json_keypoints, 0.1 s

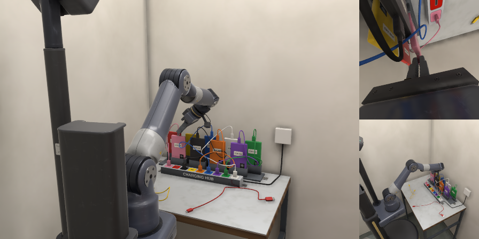R 664 26 186, 12 66 -75, -98 18 0, 7. Base. Camera -804 -391 590, 94 27 -22, 27 -96 -1
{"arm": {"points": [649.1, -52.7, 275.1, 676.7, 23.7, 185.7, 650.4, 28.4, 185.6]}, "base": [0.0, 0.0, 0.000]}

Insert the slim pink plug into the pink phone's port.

{"arm": {"points": [648.9, -51.7, 262.7, 672.6, 24.3, 172.4, 652.9, 27.9, 172.4]}, "base": [-0.1, -0.1, 0.000]}
